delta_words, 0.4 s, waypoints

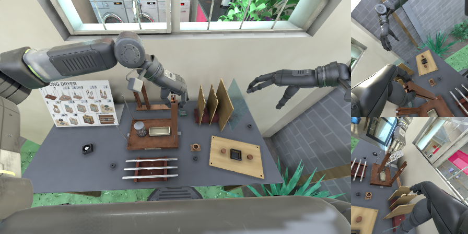R 330 338 331, -17 98 12, -82 -21 53, 96, tips 15 -12 123, 21 106 124, 4 106 125, -13 107 122, -28 104 102. L -3 345 303, 1 100 0, -100 2 -4, 17, tips 14 -29 124, 22 -61 126, 7 -62 125, -10 -43 56, -22 -42 51. Base. Head -2 54. Camera 712, 0 81 59, 100 0 0

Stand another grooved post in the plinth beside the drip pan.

R right 0t500500500r500500500 L left 1 down 68 tipaway 0 close 15t505466485i499521492m499515493r500500500l500500500 B500500500 E500500
